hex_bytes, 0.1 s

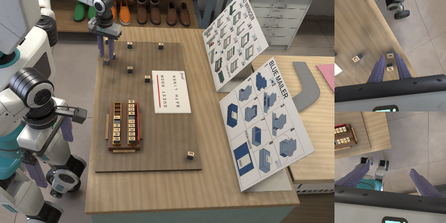R -211 716 420, 0 100 0, -25 0 -97, 128. L -177 949 1097, 0 100 -1, -95 0 32, 32. Base. Camera 1893, 8 76 64, 100 -10 0

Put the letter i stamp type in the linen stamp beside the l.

8008008008008008000007FF805806806808805BFC800800800
